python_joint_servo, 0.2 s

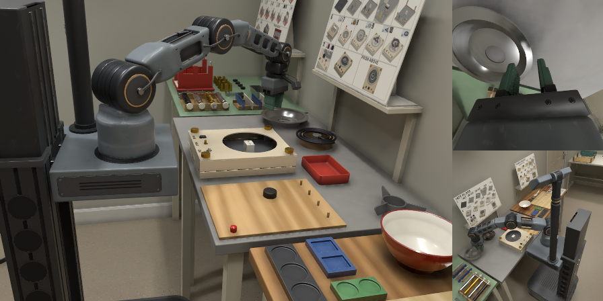R joints -38 65 44 0 71 90, 558 382 81, 0 -1 -100, -79 -61 1, 35. Torso joints 547. Base. Camera 112 -964 501, 19 90 -40, 98 -19 5
arm.servo_j([-0.655, 1.143, 0.770, -0.002, 1.234, 1.571])
arm.gripper.move(0.035)
torso.move(0.547)
base.move(0.000, 0.000, 0.000)

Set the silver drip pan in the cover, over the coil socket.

arm.servo_j([-0.656, 1.176, 0.750, -0.001, 1.214, 1.574])
